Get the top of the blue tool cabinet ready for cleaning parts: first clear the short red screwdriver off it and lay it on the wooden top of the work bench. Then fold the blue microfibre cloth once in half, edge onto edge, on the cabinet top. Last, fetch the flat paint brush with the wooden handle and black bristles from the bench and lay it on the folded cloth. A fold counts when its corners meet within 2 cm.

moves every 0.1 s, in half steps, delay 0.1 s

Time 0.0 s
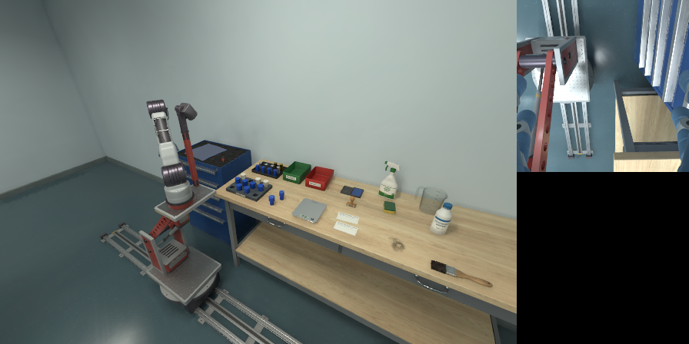C529 R307682679501600499556500583126t518426647i518574647m482574647r482426647e341576602

hold
B500500504
B500500515
B500500531
B500500546
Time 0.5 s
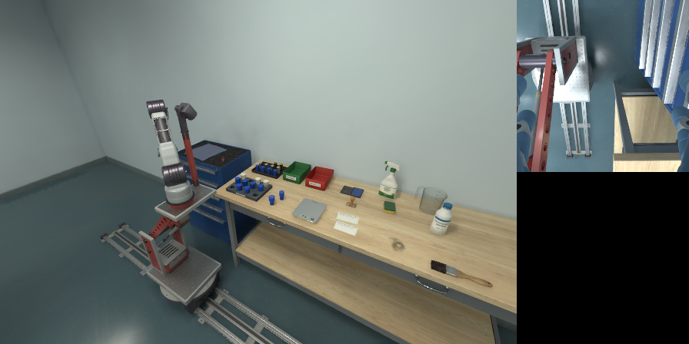C529 R304682678501600499554500584126t518426647i518574647m482574647r482426647e341576602

B500500559
B500500569
B500500576
B500500579
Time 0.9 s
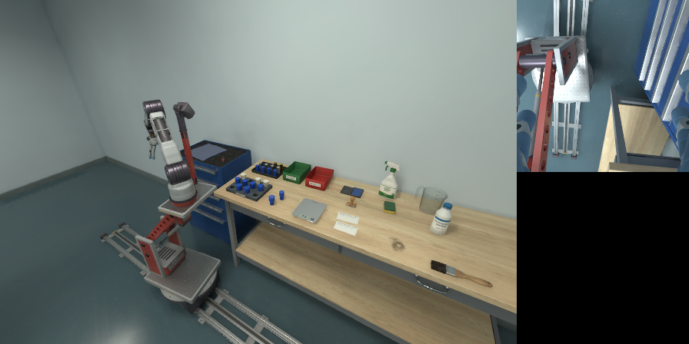C529 R286682672501600500539500592126t518426647i518574647m482574647r482426647e335576603

B500500578
B500500574
B500500567
B500500556
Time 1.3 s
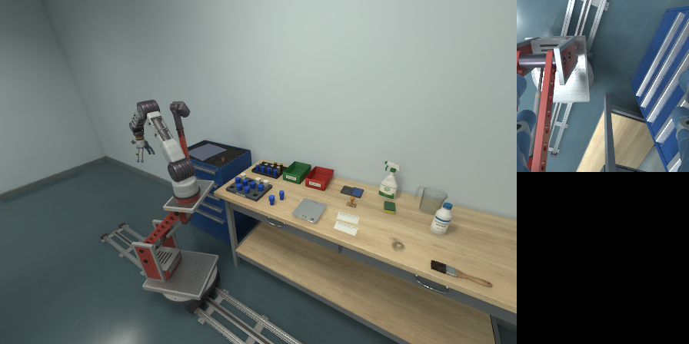C529 R265682660501600500519500598126t518426647i518574647m482574647r482426647e328576603

B500500542
B500500526
B500500511
hold
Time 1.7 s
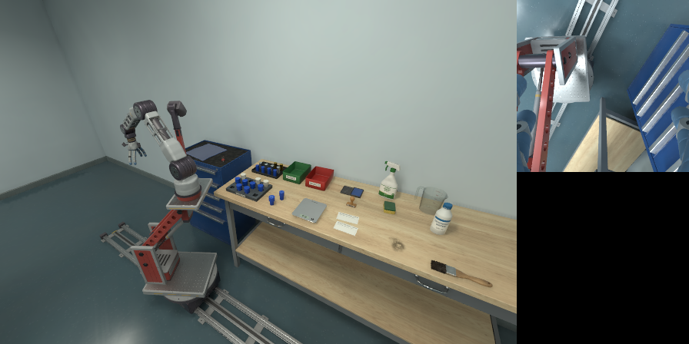C529 R255682652501600500508500600126t518426647i518574647m482574647r482426647e323576602

hold
hold
hold
R524504515500492500500t500502500i500498500m500498500r500502500
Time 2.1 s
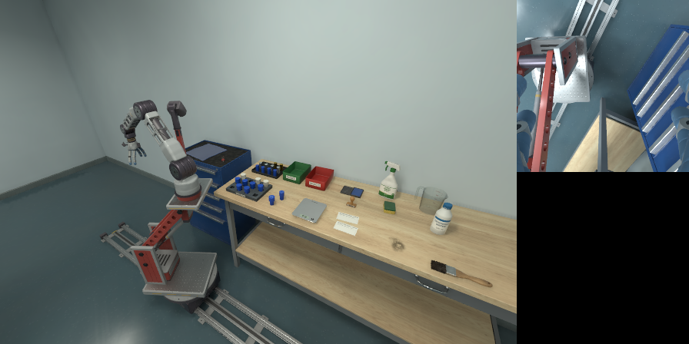C529 R256682652501600500508500600126t518426647i518574647m482574647r482426647e323576602

R551508530500482500500t500505500i500495500m500495500r500505500
R579512546500472500500t500509500i500492500m500492500r500508500
R592514552500468500500t500510500i500490500m500490500r500510500
R603514561500464500500t500510500i500490500m500490500r500510500
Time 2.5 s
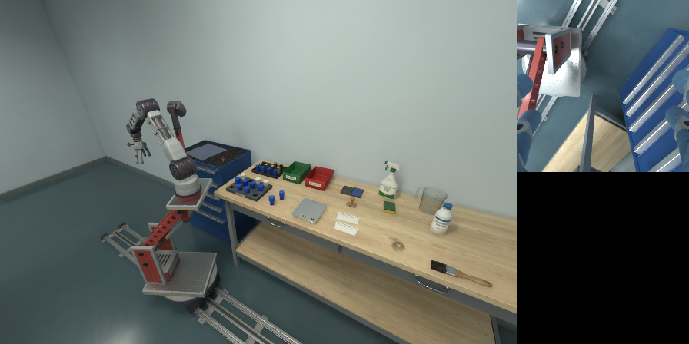C529 R266683658501600500494500600117t518433647i518567647m482567647r482433647e327575604

R607514562500462500500t500507500i500489500m500489500r500511500
R593514555501466498500t500506500i500489500m500489500r500511500
R555508531t500505500i500489500m500489500r500511500
R518502510501494498500t500506500i500489500m500489500r500511500
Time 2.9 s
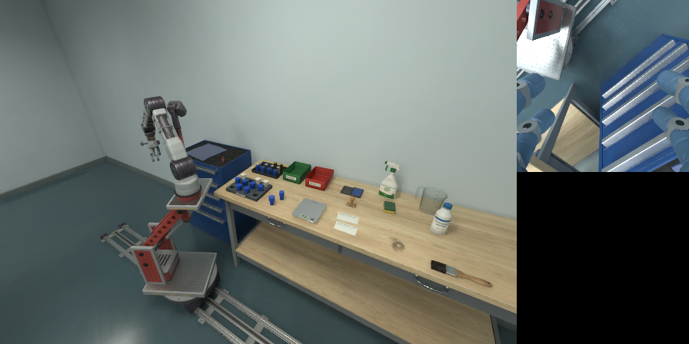C529 R286686670500600500471500596094t518444647i518553647m482553647r482447647e336573609

R500500500t500507500i500489500m500489500r500511500
Rt500508500i500496500m500496500r500504500
Rt500508500i500496500m500496500r500504500
Rt500508500i500497500m500497500r500503500
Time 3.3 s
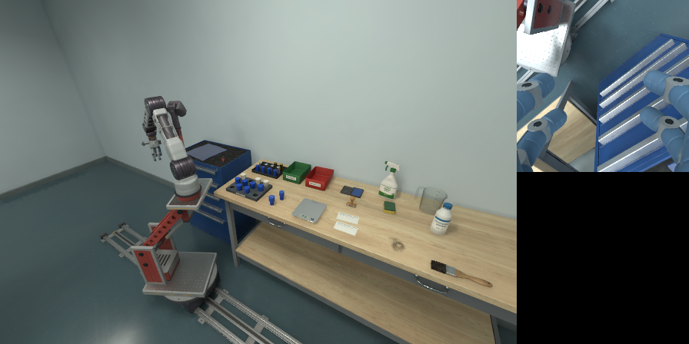C529 R287686670501600500470500596076t518451647i518543647m482543647r482457647e337572609

Rt500501500i500492499m500492499r500508499
Rt500513498i500474495m500474495r500526495
Rt500501500i500500499m500500499r500500499
Rt500501500i500507501m500507501r500493501 B499500506
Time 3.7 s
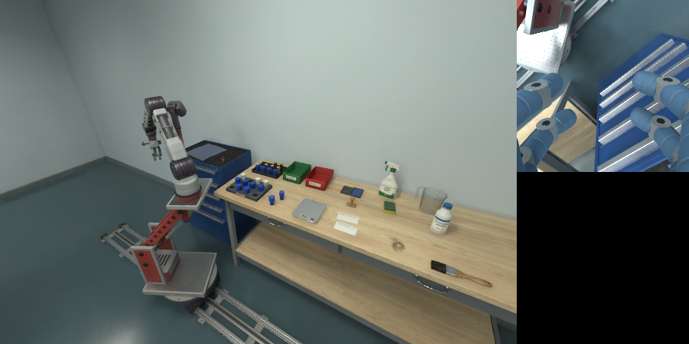C529 R287686670501600500470500596050t518462646i518528645m482528645r482472645e337572609

Ri500513502m500513502r500487502 B498501516
B497502529
B495503540
B494504550
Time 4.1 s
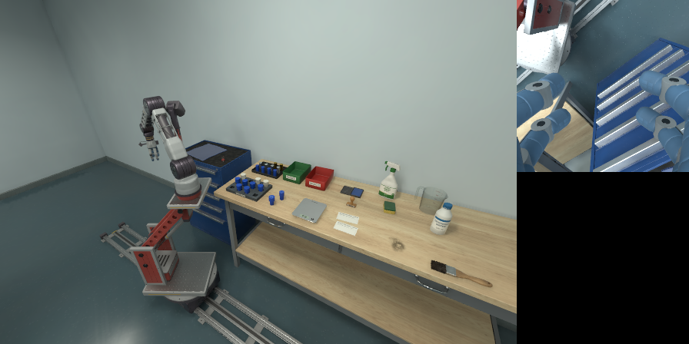C529 R280686668501600500465500594064t518460647i518539647m482539647r482461647e335572610

B493505559
B492505568
B491506575
B491508580
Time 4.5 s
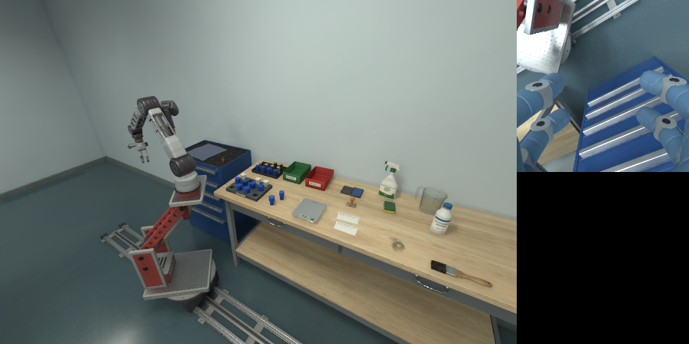C529 R261686660501600500450500587064t518460647i518540647m482540647r482460647e325572611

B492509584
B492509586
B492509587
B492510585
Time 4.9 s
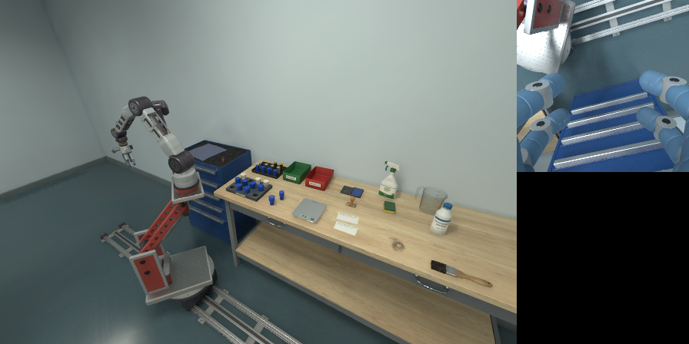C529 R238686644501600501431500573064t518460647i518540647m482540647r482460647e312573612

B493511582
B494510578
B496509572
B497508565
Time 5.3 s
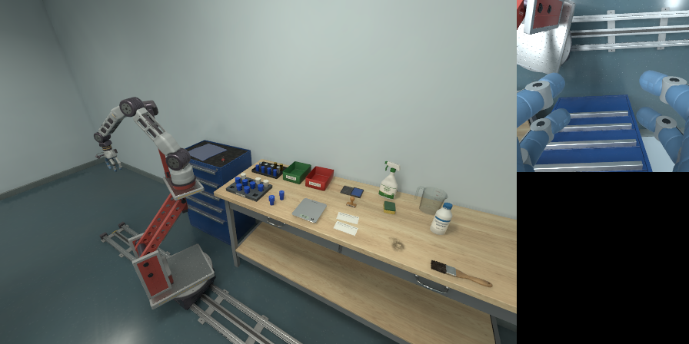C529 R220686626501600501417500555064t518460647i518540647m482540647r482460647e299573611

B497507556
B498506546
B499505535
B499503524
